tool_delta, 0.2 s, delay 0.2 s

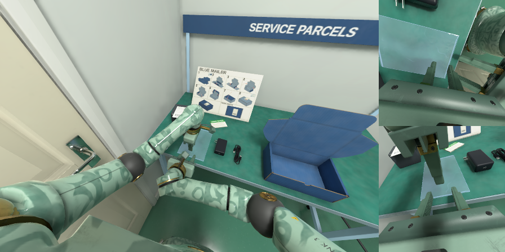R -5 547 341, 31 47 83, 94 0 -35, 47. L 13 526 387, -2 100 1, -35 0 -93, 28. Base. Head 16 45. Camera 589, 0 70 71, 100 0 0

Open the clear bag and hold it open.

R495501515499501501500 L500501521 B500500500 E500500
